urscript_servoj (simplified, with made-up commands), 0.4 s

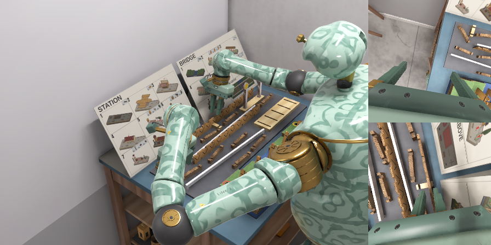R joints 70 15 -38 56 95 -120 -26, 634 -166 75, 0 26 -97, 100 0 0, 20. L joints 73 67 -50 130 125 -126 101, 426 300 204, 20 0 -98, -1 -100 0, 110. Torso joints 272. Base. Camera -222 939 1037, 55 -59 -59, -75 -65 -5
right: servoj([1.2177, 0.2617, -0.6648, 0.9781, 1.6624, -2.0866, -0.4568])
right: rq_move(208)
left: servoj([1.2691, 1.1756, -0.8749, 2.2698, 2.1860, -2.2003, 1.7602])
left: rq_move(0)
set_torso([0.272])
set_base([0.000, 0.000, 0.0000])

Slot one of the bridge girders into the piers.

right: servoj([1.1914, 0.2398, -0.6702, 0.9078, 1.5854, -1.9950, -0.5422])
set_base([0.000, 0.000, 0.0001])
